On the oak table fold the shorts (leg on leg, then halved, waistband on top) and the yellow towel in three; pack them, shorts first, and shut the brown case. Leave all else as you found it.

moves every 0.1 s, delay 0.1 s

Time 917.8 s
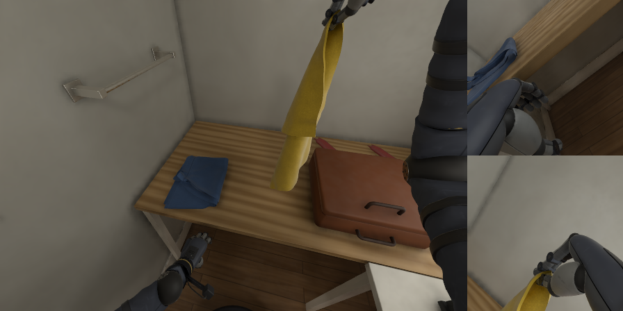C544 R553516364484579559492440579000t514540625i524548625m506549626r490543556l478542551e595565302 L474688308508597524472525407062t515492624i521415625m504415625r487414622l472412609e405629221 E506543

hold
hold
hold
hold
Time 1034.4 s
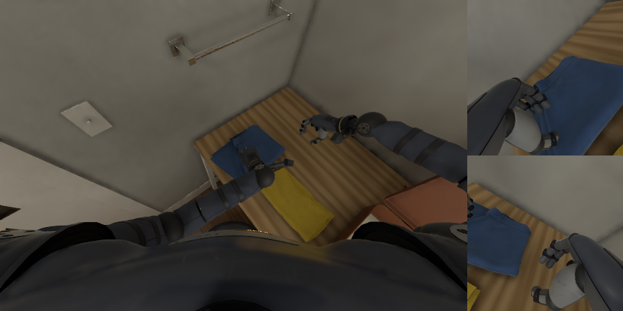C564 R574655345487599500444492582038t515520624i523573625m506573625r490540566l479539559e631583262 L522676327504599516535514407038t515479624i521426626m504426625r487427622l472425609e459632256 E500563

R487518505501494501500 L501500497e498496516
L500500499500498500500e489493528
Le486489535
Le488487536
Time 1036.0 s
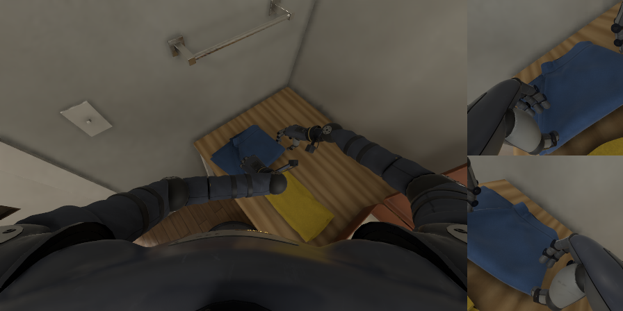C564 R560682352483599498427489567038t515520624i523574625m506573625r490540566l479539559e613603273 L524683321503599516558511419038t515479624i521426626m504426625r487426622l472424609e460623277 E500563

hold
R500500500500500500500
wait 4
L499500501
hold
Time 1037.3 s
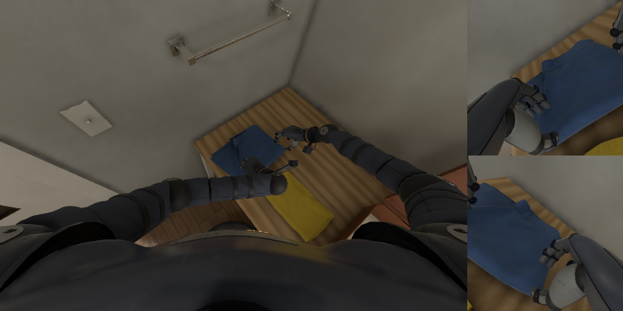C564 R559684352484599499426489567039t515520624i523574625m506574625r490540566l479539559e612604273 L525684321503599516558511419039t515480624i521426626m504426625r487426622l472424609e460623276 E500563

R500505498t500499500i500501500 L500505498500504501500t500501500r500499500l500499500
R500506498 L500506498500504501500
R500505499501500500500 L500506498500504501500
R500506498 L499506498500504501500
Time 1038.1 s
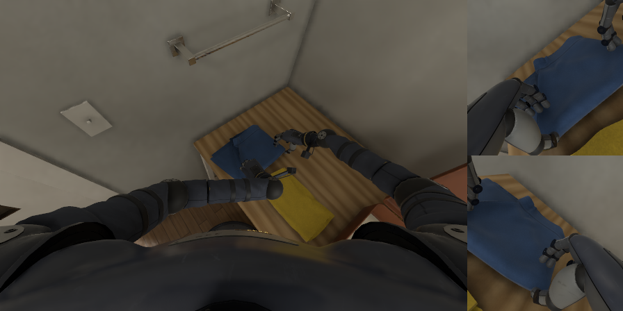C564 R559688351484599501426488566041t515519624i523575625m506575625r490540566l479539559e610607271 L525689320502599516548513413041t515481624i521425626m504425625r487425622l472422609e459623276 E500563

R500505499 L500506498500505501500
R500505499501501500500e500501500 L500505498500504501500
R500505498e500501499 L500505498500504501500
R500505498501500500500e499502498 L500505498500504501500
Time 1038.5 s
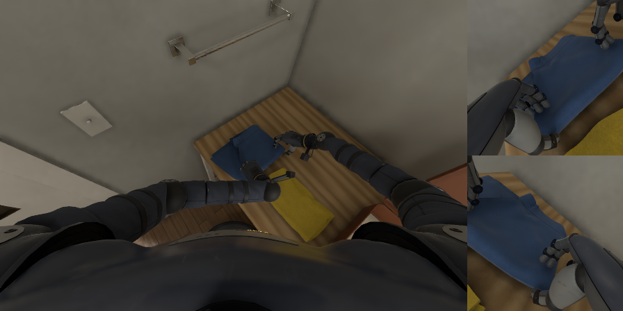C564 R559691350484599502427487567042t515518624i523576625m506575625r490540566l479539559e610607271 L525691319502599516542513410042t514482624i521425626m504424625r487424622l472422609e458624276 E500563

R499505499e497503499 L500505499
R499505500 L499505500
R500504500 L500504500
R500504500 L500504500
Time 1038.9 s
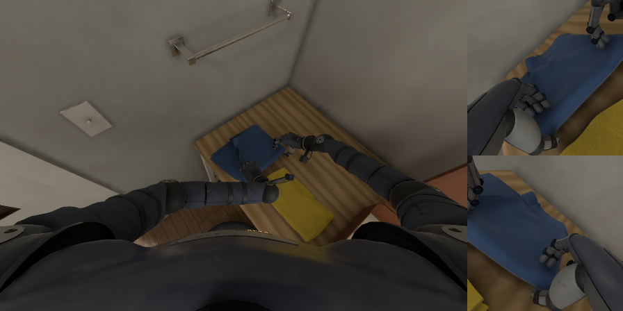C564 R559693350484599503427486567042t515518624i523576625m506575625r490540566l479539559e609609271 L524693319502599516539514409042t514482624i521425626m504424625r487424622l472422609e458624276 E500563

R500504500 L500504500e502498502
R500504500 L500504500
R500504500 L500504500
R499504500 L500504500
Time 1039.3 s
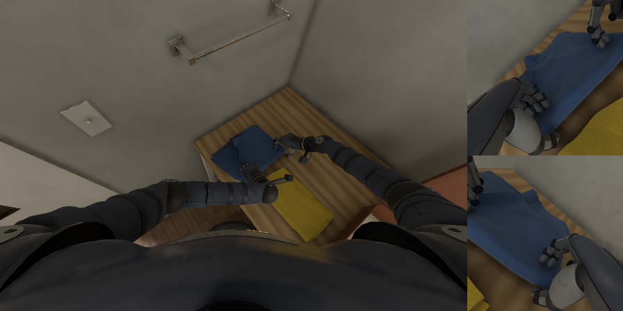C564 R559695350484599503427486567042t515518624i523576625m506575625r490540566l479539559e607610271 L525695319502599516539514409042t514482624i521425626m504425625r487424622l472422609e458624276 E500563

R499504500 L500504500
R500504500m500501500 L500504500
R501504500 L499505500
R500504500 L499504500
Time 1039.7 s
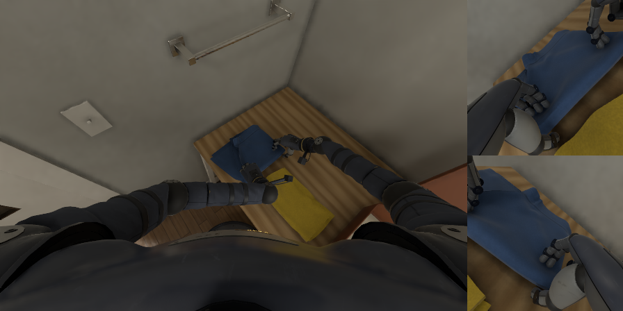C564 R559696350484599503427486567042t515518624i523576625m506575625r490540566l479539559e606611271 L525696319502599516539514409042t514482624i521425626m504425625r487424622l472422609e459624275 E500563

R500504499 L500503500
hold
R500502500500500500500m500501501 Lr501500500
hold
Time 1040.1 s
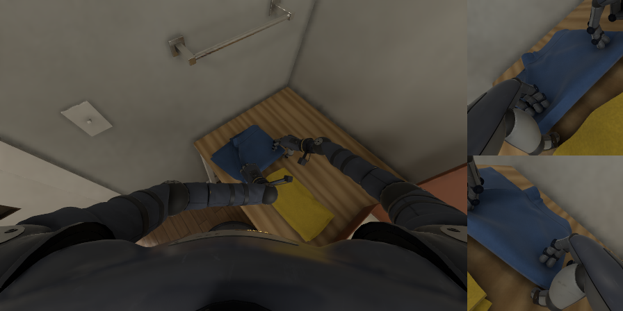C564 R559697350484599504427485566043t515518624i523576625m506575625r490540566l479539559e606611271 L525697319502599516539514409042t514482624i521424626m504424625r487424622l472422609e460624275 E500563

Lt501501500
hold
Lt501500500r500502500l500502500
R499502500499500499500t501505500i500498500m500498500 L499502501499500499500t500494499i500503499m500501500r500506500l500506500
R499502501498500498500t500503500i500497500m500497500 L499503501498500499500t501488498i500506499m500503499
R499503501t501507500i500497500 L499503502t501480496i500511498m500505499
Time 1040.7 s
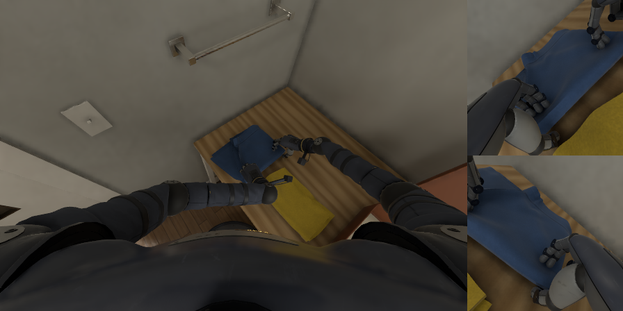C564 R559697351485599503427487567038t515521624i523574625m506574625r490540566l479539559e606611272 L525697320502599515539513409035t515476624i521426625m504426624r488429622l472427609e459624276 E500563

R499503501t501516497i499492499m500492499r500500497l500500497 L499503502498500499500t502480495i500512498m500506499r500502500
Rt500502500i500499500m500500501r499500500l500499500 Lt499506502i500499501m500500502
R500503500t501512497i500493499m500493499r500500499l500500499 L499503500499500500500t500500501i500503500m500501501r500503500l500503500
R500503500t502522492i499487497m499487496r500501498l500501498 L499503500500500501500t500490497i499509498m500504499
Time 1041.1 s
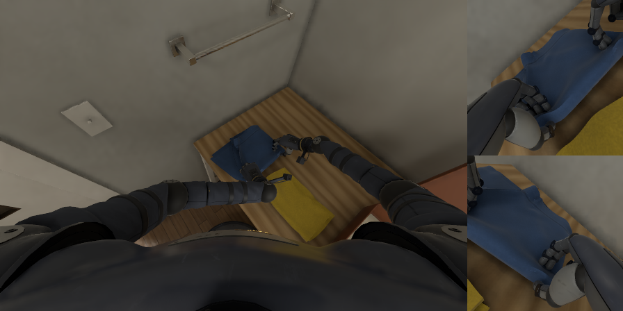C563 R559697351485599503427487567027t516529623i523570625m507571624r490540565l478539559e605611272 L525697320503599515539512409024t516469623i521431625m504429625r488431622l472429609e459624276 E500563

R499503500500500500500t503530488i498483496m499483495r500500497l501501497 Lt502478492i499513497m500507499r500503500l500503500
R500503500500500501500t502523490r500500497 L499503501500500500500r500503500l500503500
R501503500500500501500t501515494i499490497r500500497l501501498 L499503501501500501500t501487495i500511497m500506499r500503500
R501503500501500501500t500512496i500491498m500490498l500500498 Lr500503500l501503500
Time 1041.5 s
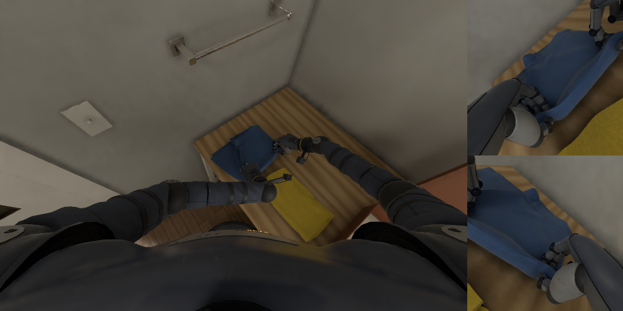C564 R558697351484599504427485566006t518541620i522562624m506563623r490540561l479540555e605611272 L524697321502599516539514409007t517457620i520436624m504433624r488434622l472433609e460624276 E500563

R500504500501500501500t500511496i500492498m500491498r500500497l500500498 L499504500501500501500t501486495i500512497m500506499r500503500
R500504501501500501500m500491498r500501497l500500498 Lt501485494r500503500l500502500
R500504500501500501500t499511496i499492498l500501498 L499503501501500501500t501481491i499515495m501508498r500503500l500502500
R500504500501500501500r500501498l500501498 L499504501502500501500m501508498r500504500l500503500
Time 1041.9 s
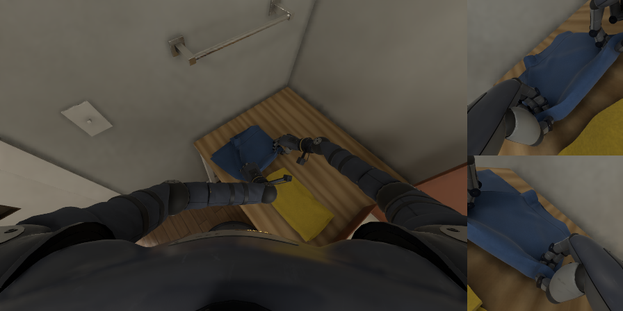C563 R558697352482598506427482566006t519540621i523560624m506561624r490541558l479541552e604613271 L524697321501598519539517409005t518456620i521437624m504435624r488436622l472435609e460624276 E500563

R500504501501500502500t499515494i499490497m499490496r499501499 L499504501502500501500t502479489i500518494m501509497
R500504501501500502500t500522491i498488496m499487495l500501499 L498503501502500501500t502477487i500519493m500509497
R500504501502500502500t501526487i498485494m499485493r500501499 L498503501502500501500t502474486i499520493m500510497r500503499l500501500
R500504501502500503500t502530484i498482493m499484493r500501499 L499504501503499502500t502472484i499522492l500501500
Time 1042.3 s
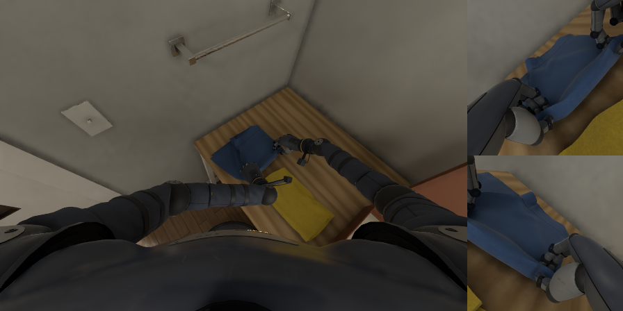C563 R557697352479597509427478565002t519542621i523560624m506558623r490542556l478542551e603614270 L524697322499597523538521410003t518455620i521437625m504437624r488438622l473438609e461624275 E500563

R500504500502500503500t501529484 L499504501503499502500t503472483i499523491m501510496r500503499l500501500
Rt501527486i497484494m499486494 L499503501502500501500t502473484i499523491m501511496r500504500l500502500
Rt500526487 Lt502475486i498522492m500510496
R500504501500501500500t500523489i497486495m500488495 L498503501t501476487i499521492
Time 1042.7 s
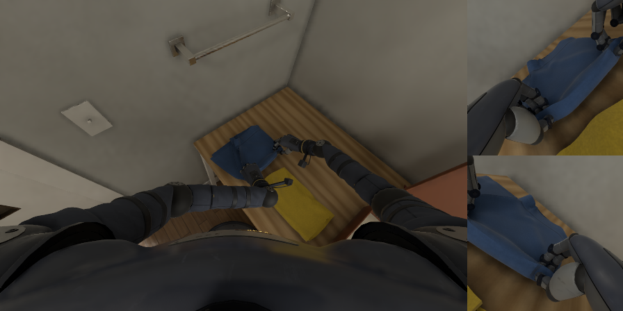C563 R557697352476596511428475565002t519542622i523559625m505558623r490543556l478542551e602615269 L524697322498596526538525411003t518455621i521437625m504437625r487440623l472440609e462624275 E500563

Rt501525487i498484493m501487494 Lt502473485i498523491m500510496r500503499l500501500
Rt502532482i498480492m500483492 Lt503471482i499524490m501511495
Rt502533480i497479491m499483491 Lt503470482i500525490
Rt501534480m497483491
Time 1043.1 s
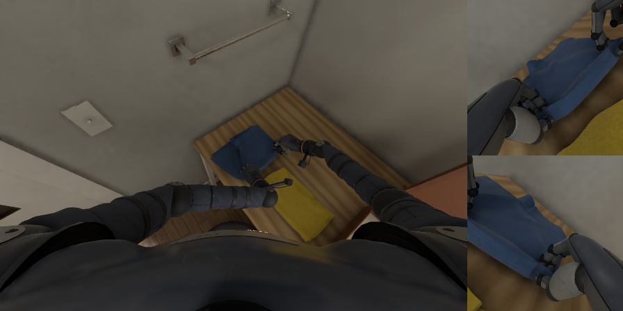C563 R557697352476596512429474565001t521542622i525559625m510556623r490543556l478542551e602615268 L524697322498596526538525411002t518455621i522437625m504438625r487440623l472441609e462624274 E500563

Rm495483492 Lm501512496
Rt501535480i497479491 Lt501469481m500512495r500504499l500501500
Ri498478490 Lt501469481
Rm497483491 Li493524490m500513495l500501500
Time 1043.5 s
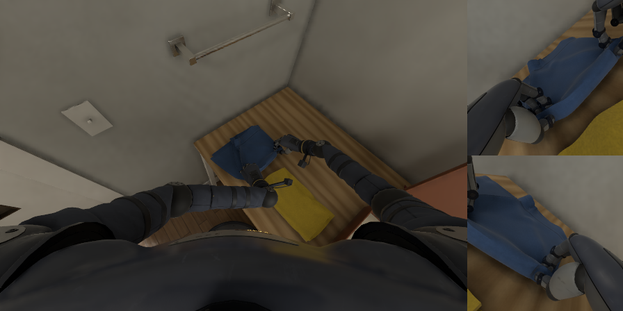C563 R557697352476596511428474565000t520542622i518558625m507556623r490543556l478542551e602615269 L524697322498596526538525411002t520455621i527438626m504438625r487441622l472442609e462624275 E500563

Rt502535479i501478490 Ll500501500
Rm497482491
Rt499536478 Li496526489r501503499
Ri495478490m497482490 Lt503469481
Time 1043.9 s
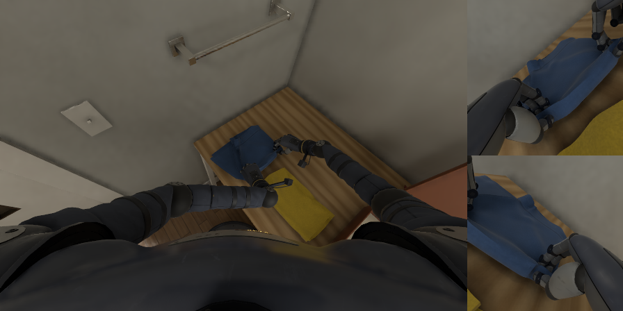C563 R557697352476596512428474565000t522542622i524558625m506555624r490543556l478542551e602615269 L524697322498596526538525411002t519455621i524438626m504438625r487442622l472442609e462624275 E500563

Ll500501500
Lt501468480m501513494r500504499
hold
Lt501467480
hold
Lr501508497
hold
R501503500 L499503501
R500502500499500500500 L499501501
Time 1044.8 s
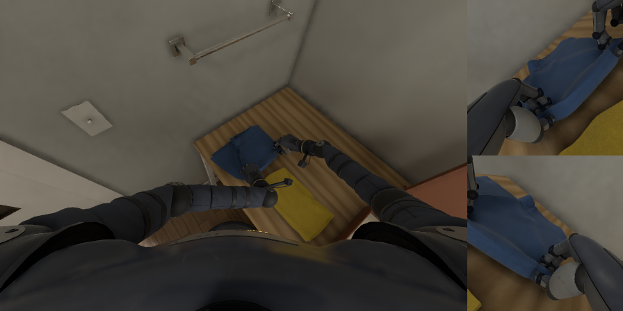C563 R557697352476596512428474565000t521542622i522559625m506555623r490543556l478542551e602615269 L524697322498596526538525411002t520455622i527438626m505438625r487444622l472443609e462624275 E500563

R500499500 L499498501e498503497
R500495501 L499495502r501507497e496503495
R499491501 L499491502
R499488502 L498488502m500513494r501505498
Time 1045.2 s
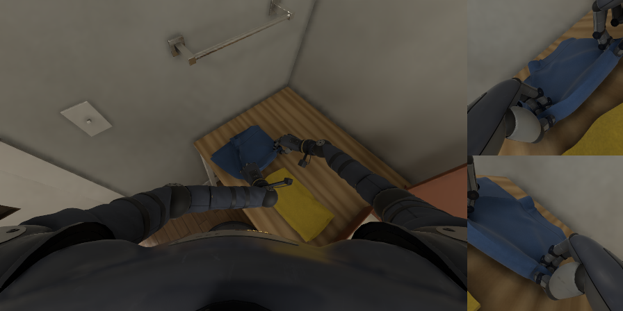C564 R557695352476596511428475565000t521542622i522559625m506554623r490543556l478542551e604614268 L523695322498597526538525411002t520455622i527438626m505439625r487446621l472443609e460625273 E500563

R499487502 L498487502
R499487502 L498487502
R498487502 L499487502
R498487502e509491503 L499487503
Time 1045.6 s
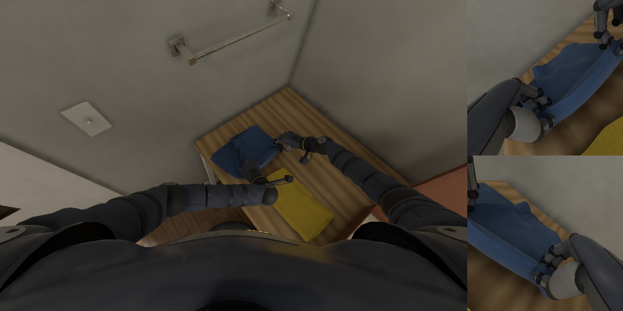C564 R556690353476596511428475565000t521542622i522559625m506554623r490543556l478542551e607612268 L523690322498597526538525411002t520455622i527438626m505439625r487447621l472443609e457624274 E500563

R499487503 L498488503
R498487502 L498488503
R497487503 L497488502
R498488503 L498487502
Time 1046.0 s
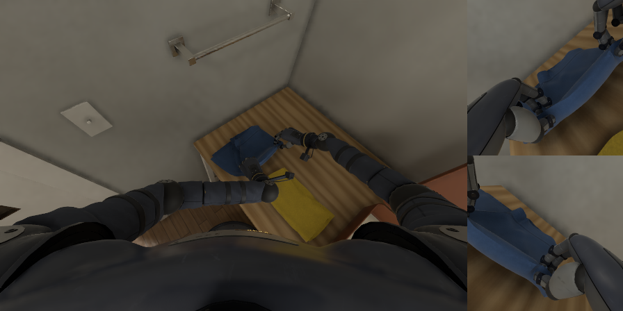C564 R555684354476596511428475565000t521542622i522559625m506554623r490543556l478542551e610608269 L522685324498597526538525411002t520455622i527438626m505439625r487447621l472443609e455624276 E500563

R498489503i497477489 L498489503
R498490503 L498490503
R498492502 L498493502
R499495501t500537478i495478490 L499495501
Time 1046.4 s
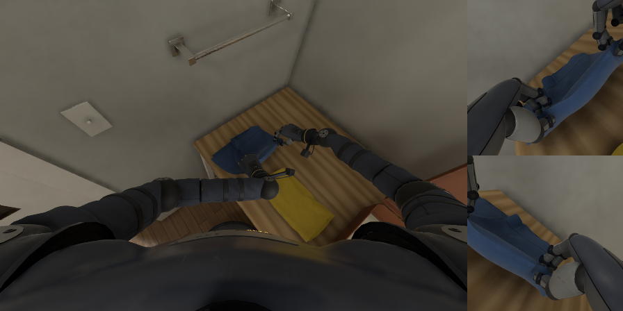C564 R554680355476596511428475565000t522541622i525558625m506554624r490543556l478542551e612606270 L521680325498597526538525411002t520455622i527438626m505439625r487447621l472443609e453623277 E500563

hold
R500499500t500537478m499483490 L500499500
Ri498476489
hold
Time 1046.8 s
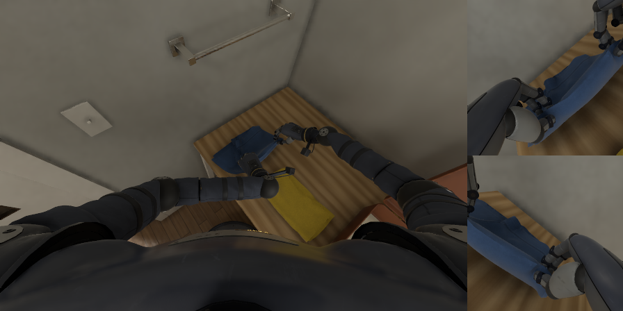C564 R554679355476596511428475565000t521543622i520559626m506553623r490543556l478542551e612606270 L521679325498597526538525411002t520455622i527438626m505439625r487447621l472443609e453623278 E500563

hold
Rm499483490
hold
Rt498537478
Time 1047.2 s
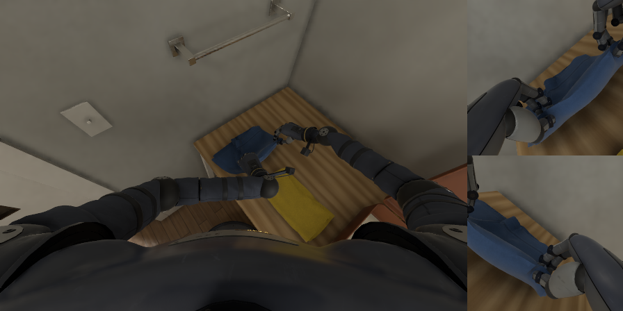C564 R554679356476596511428475565000t523542623i525558626m505554624r490543556l478542551e612606270 L521679325498597526538525411002t520455622i527438626m505439625r487447621l472443609e453623277 E500563

hold
hold
hold
R499498501 L499498501
R498495502i494476489 L498495503
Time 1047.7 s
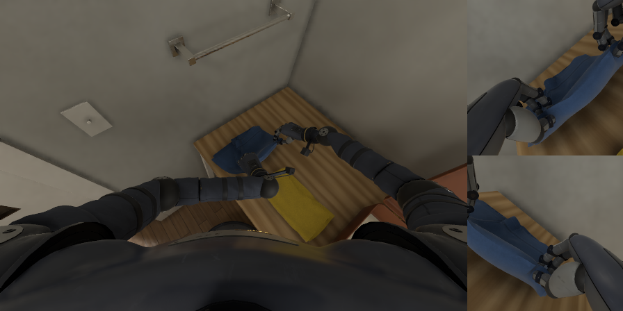C564 R554679356476596511428475565000t523543623i525558626m505554624r490543556l478542551e612606271 L521679325498597526538525411002t520455622i527438626m505439625r487447621l472443609e453623278 E500563

R495490505m500482489 L495491505e494496508
R494486508500501500500 L493487507
R492483510t498537477 L492484509500501500500
R491481510m499483490 L491482510
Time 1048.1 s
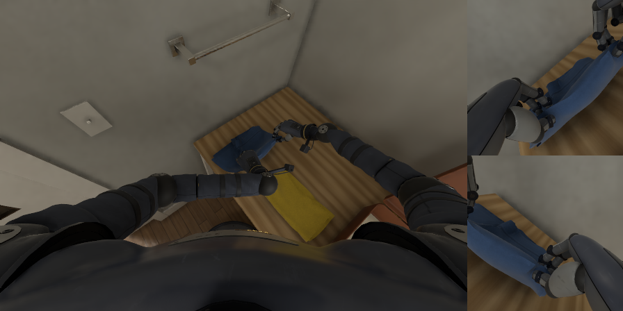C564 R552675358476596511429475566000t524543623i526559626m506552624r490543556l478542551e612603273 L519675328498597526538525411002t520455622i527438626m505439625r487447621l472443609e449621281 E500563

R491480509500501500500 L491480510
R492479509 L492480510
R493479508e504488509 L493480508500501500500
R493479507 L492480508
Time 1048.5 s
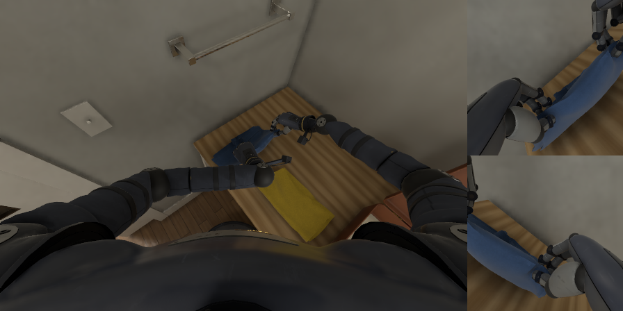C564 R548666362476596511430475566000t524542623i526559626m506552624r490543556l478542551e613599277 L515667332498597526537525411002t520455622i527438626m505439625r487447621l472443609e445619284 E500563

R494478506500501500500 L492480508
R494477505 L493480507500501500500t501467479e492492510
R496478503500501500500 L494479505
R496478502501501501500 L495478505501501501500
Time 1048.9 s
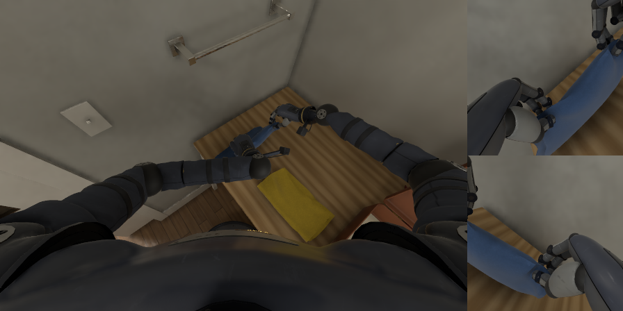C564 R546657365476596511430475567000t524542623i526559626m506552624r490543556l478542551e615595279 L512658335498597526536525410002t520455622i527439626m505439625r487447621l472443609e441616288 E500563

R497477501501502501500 L494479505501502501500
R497476501501502501500 L494478505501502501500
R497476501501502501500 L494478504501502501500
R496476501501502501500 L495477503501502501500e494491509
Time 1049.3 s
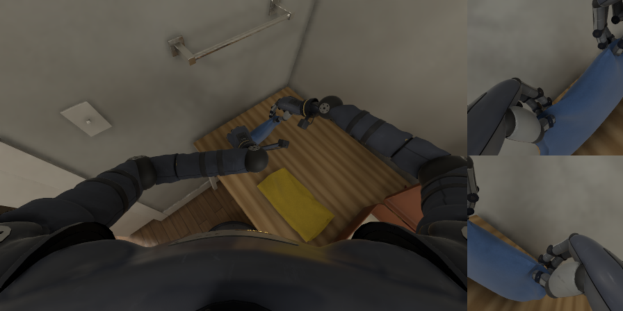C564 R544647365475596513432473568000t524542623i526559626m506552624r490543556l478542551e618591279 L510649337498596527534526409002t521455622i527439626m505439625r487447621l472443609e438614290 E500563

R497476500501502501500 L495477503501502501500e494490510
R497476499501502501500 L496478503501502501500r501503499e495491508
R498476499501502501500 L496478502501502501500e496492507
R498477499501502501500 L496477501501502501500e496492507
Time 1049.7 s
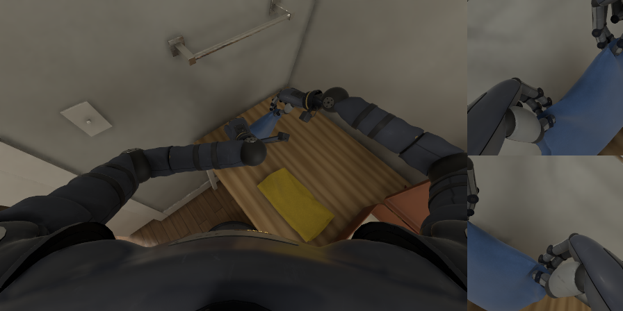C564 R543637365474595516435471570000t524542623i526559626m506552624r490543556l478542551e620588279 L508640338498596529530528409002t521455622i527439626m505439625r488447621l472443609e436610294 E500563

R499477498502503501500 L497477500502502501500e497492507
R499477497502504502500 L498477499502503501500r500502499
R500478494502504502500 L499477498502504502500
R502479492502504501500 L499477497502504502500
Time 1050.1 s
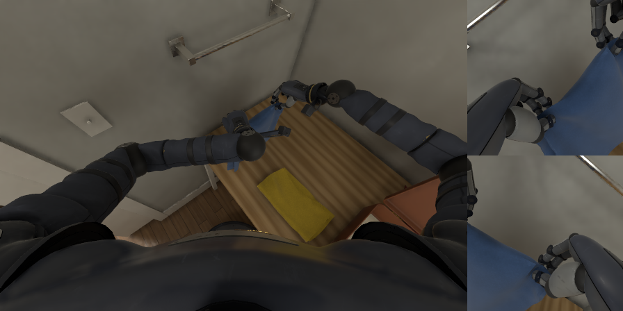C564 R543628365473594519439468572000t524542623i526559626m506552624r490543556l478542551e623585277 L507630339497595531526531408002t521455622i527439626m505439625r488447621l472443609e435607297 E500563

R503479490502504501500 L500478496502504502500
R505479489503504502500 L500478495503505501500
R505480487503504502500 L501477494503505501500e499490508
R505480486502504502500 L501477493503504502500e501489509
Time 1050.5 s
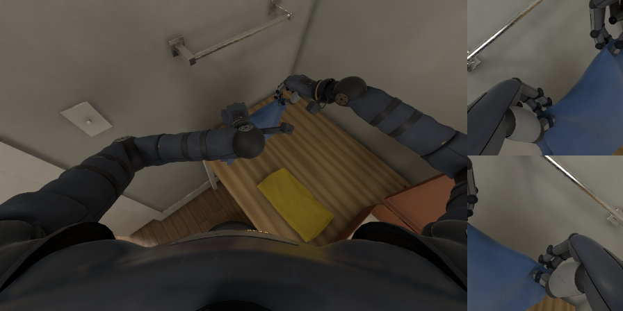C564 R545619361473593525444464575000t524542623i526559626m506552624r490543556l478542551e627582272 L506621337497594535519534408001t521455622i527439626m505439625r488447621l472443609e434604299 E500563

R505482487502503501500t498538477 L502480493502504502500e503491508
R506485488502503501500 L502483494502504501500
R504489491i493475488 L502487495e503500501
R502493495500501501500 L501492497501501501500e504505497
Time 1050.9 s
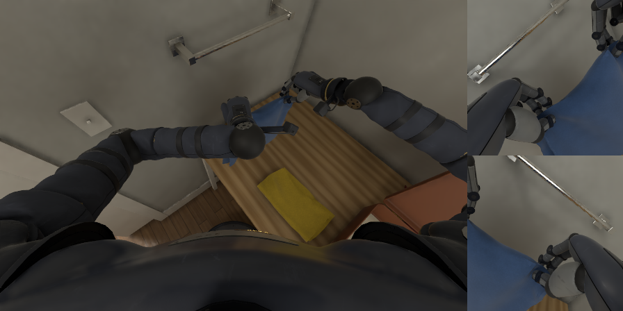C564 R547612356472592529448461576000t524543623i526559626m506553624r490543556l478542551e630579267 L507612335498593538514538408001t521455622i527439626m505439625r488447621l472443609e435601302 E500563

R501497498500501500500
L500499500
Rm499483489
hold
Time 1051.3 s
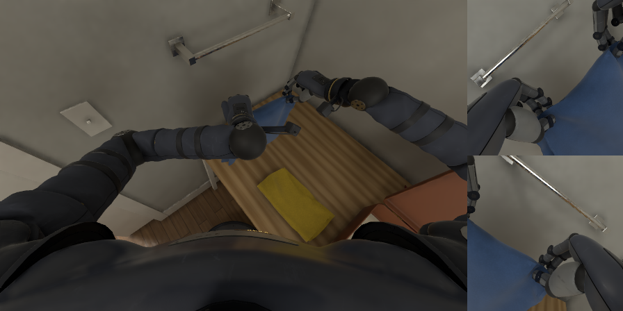C564 R547611355473592529449461577000t524543623i525559626m506552624r490543556l478542551e631579267 L508611334497592538513538408001t521455622i527439626m505439625r488447621l472443609e436602301 E500563

hold
hold
hold
hold
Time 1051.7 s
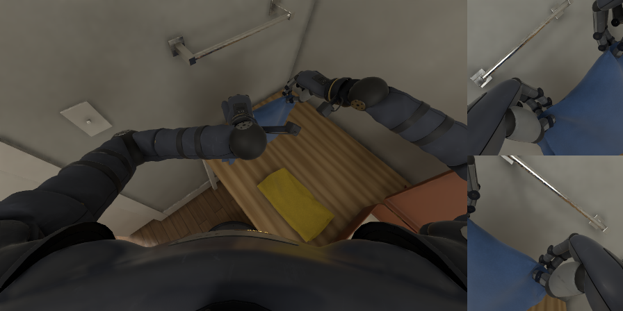C564 R547611355473592529449461577000t524543623i525559626m505552624r490543556l478542551e631579267 L508611334497592538513538409001t521455622i527439626m505439625r488447621l472443609e436602301 E500563

hold
hold
hold
hold
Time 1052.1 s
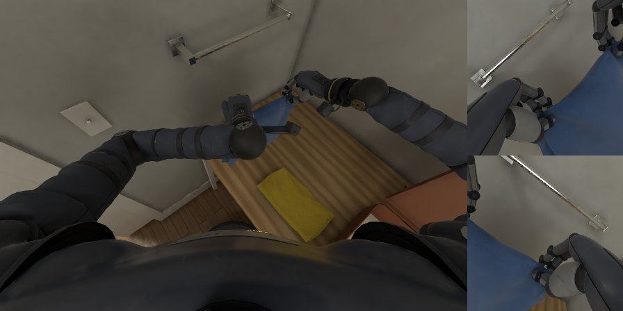C564 R547611355473592529449461577000t524543623i525559626m505552624r490543556l478542551e631579267 L508611334497592538513538409001t521455622i527439626m505439625r488447621l472443609e436602301 E500563

hold
hold
hold
hold
